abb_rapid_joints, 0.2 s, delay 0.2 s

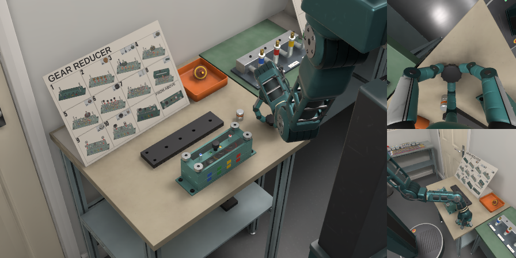R joints 22 13 72 -32 -58 -125, 451 -201 25, 0 0 -100, -41 91 0, 35, tips 0 -26 151, 22 13 152, -23 13 152. Torso joints 824. Base. Camera -499 666 1243, 61 -36 -71, -53 -85 -1
MoveAbsJ [21.8,12.8,72.1,-31.7,-57.9,-125.4], vmax, fine, tool0;
g_MoveTo 35.2;
Set_thumb [0.0,-26.0,151.4];
Set_index [22.1,12.8,151.6];
Set_middle [-22.6,13.0,151.8];
Set_torso [823.9];
Set_base [0.0,0.0,0.0];

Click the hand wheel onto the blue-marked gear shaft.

MoveAbsJ [21.8,12.3,74.0,-30.9,-58.5,-127.1], vmax, fine, tool0;
g_MoveTo 19.4;
Set_thumb [0.0,-3.0,139.9];
Set_index [-7.2,-4.3,132.8];
Set_middle [8.2,-4.8,132.1];
Set_base [0.2,0.0,0.0];
